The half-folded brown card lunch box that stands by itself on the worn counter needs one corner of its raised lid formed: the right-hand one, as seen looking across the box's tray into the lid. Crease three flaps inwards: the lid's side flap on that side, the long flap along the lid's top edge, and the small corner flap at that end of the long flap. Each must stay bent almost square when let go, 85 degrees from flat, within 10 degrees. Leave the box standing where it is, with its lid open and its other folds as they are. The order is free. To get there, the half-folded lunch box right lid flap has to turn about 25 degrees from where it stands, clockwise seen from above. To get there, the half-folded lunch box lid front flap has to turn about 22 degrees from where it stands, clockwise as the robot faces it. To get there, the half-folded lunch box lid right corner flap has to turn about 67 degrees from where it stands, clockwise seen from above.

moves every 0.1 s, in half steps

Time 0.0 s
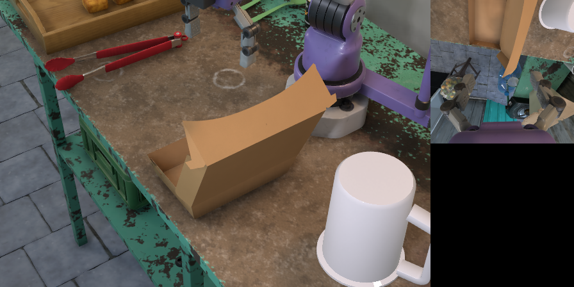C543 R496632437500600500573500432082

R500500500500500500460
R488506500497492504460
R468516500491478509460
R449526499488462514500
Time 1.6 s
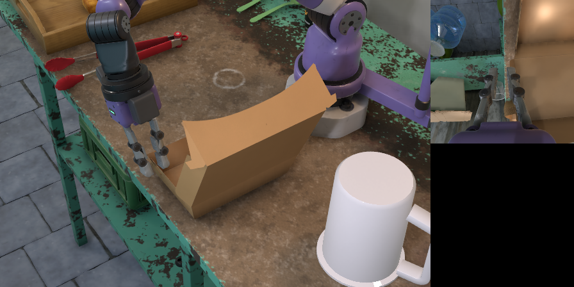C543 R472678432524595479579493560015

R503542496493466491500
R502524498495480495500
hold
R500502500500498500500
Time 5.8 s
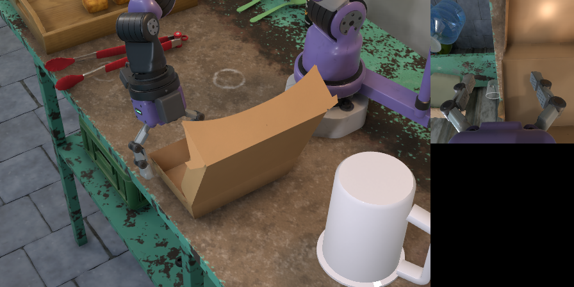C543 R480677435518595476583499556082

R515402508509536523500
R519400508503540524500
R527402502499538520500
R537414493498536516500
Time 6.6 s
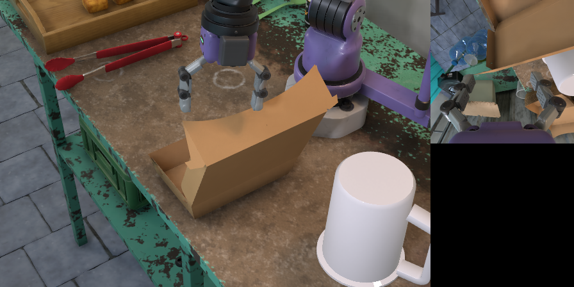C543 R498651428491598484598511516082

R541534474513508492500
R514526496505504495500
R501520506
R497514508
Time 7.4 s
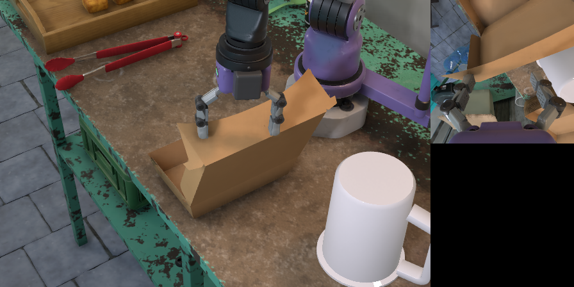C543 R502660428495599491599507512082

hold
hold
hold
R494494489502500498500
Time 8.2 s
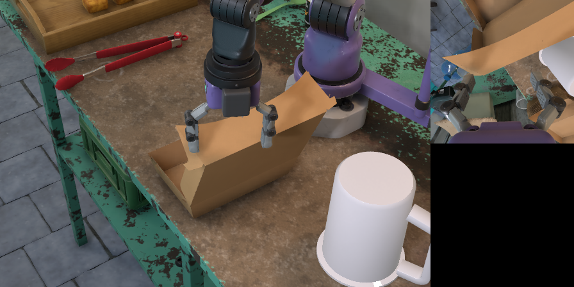C543 R499660421498600497599502512082

R486520472511502494500
R492520489508502497500
R497516504504500497500
R499514510505500495500
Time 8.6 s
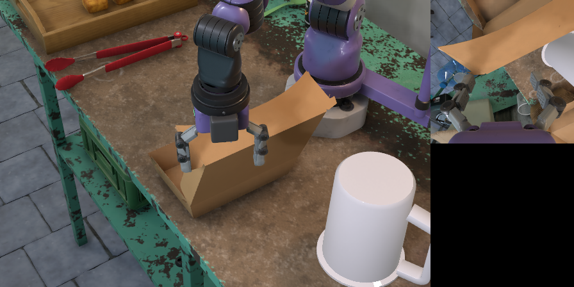C543 R497664418502600503599498511082

R501510510507500495500
R501508508506500497500
R503508506504500497500
R503506504
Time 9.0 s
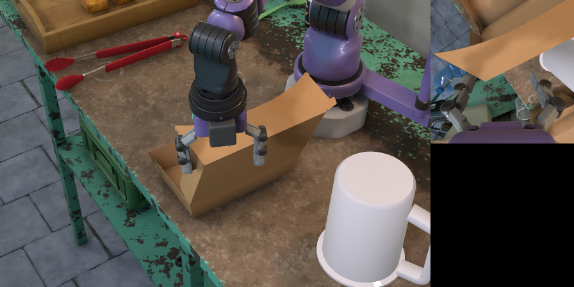C543 R497666419505600508599494510082

R503504504502500500500
R503504506
R503504506
R503504506
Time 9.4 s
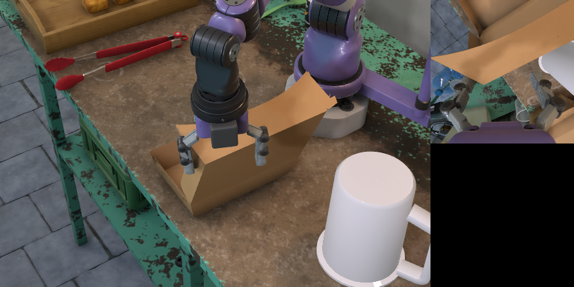C543 R498667421505600509599494510082

R503504504
R504504503
R504504503502500500500
hold
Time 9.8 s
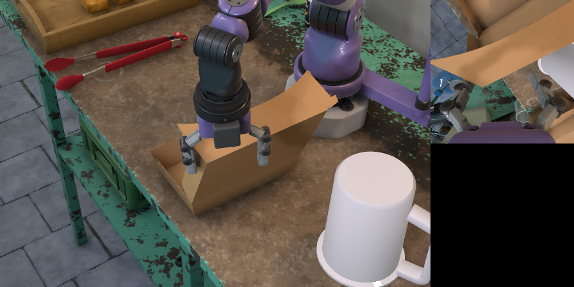C543 R498668421505599509599494510082

R498500500
R485496492498498500500
R474490485496492501500
R472482484492482501500
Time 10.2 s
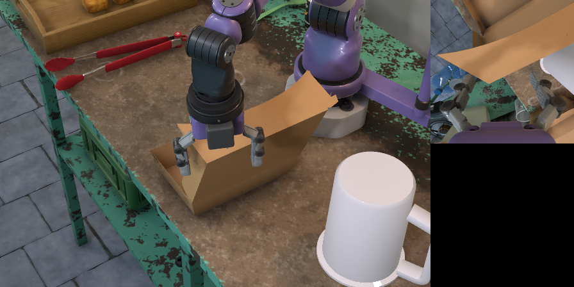C543 R495667420505600508599494513082

R474476487490474503500
R476474489489470506500
R478474489487468508500
R480474489489468508500
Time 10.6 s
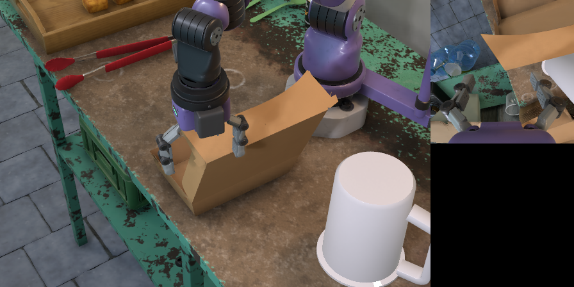C543 R490662417500600500594500535082

R480472489489470510500
R478474489489470510500
R478474489491468509500
R479476491491468511500
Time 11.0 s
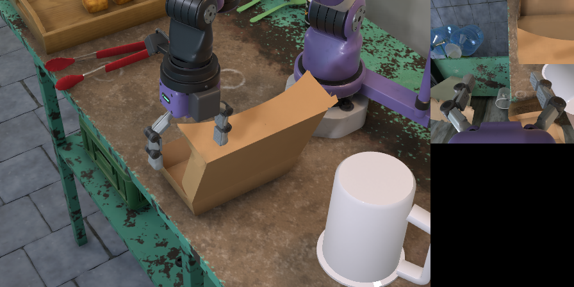C543 R486656415494600492582509556082

R481476490491470511500
R483478490493474509500
R485482492495478509500
R491490495
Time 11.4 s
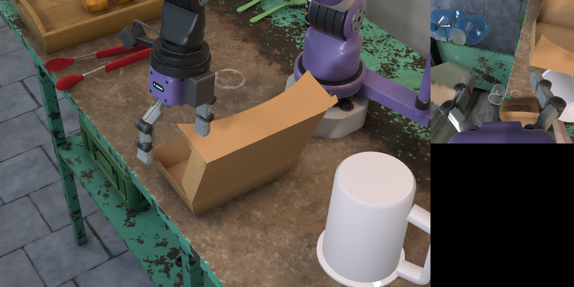C543 R482651413489598485568518571082

R498496498
R500500500500500500500
hold
hold
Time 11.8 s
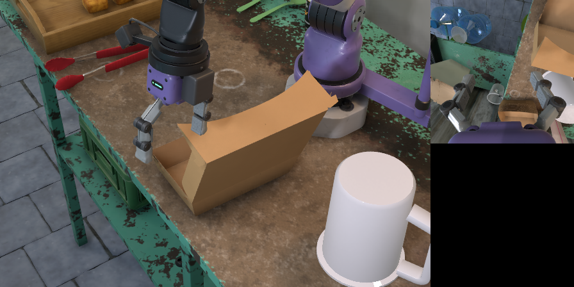C543 R481650413489598485567519572082

hold
hold
hold
hold
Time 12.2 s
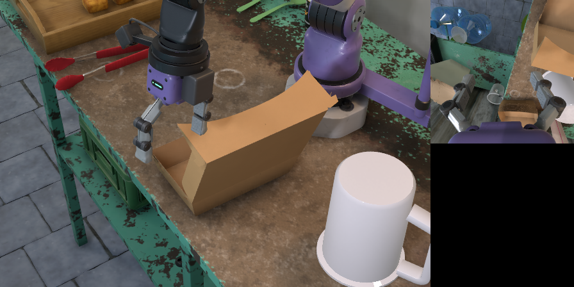C543 R481650413489598485567519572082

done
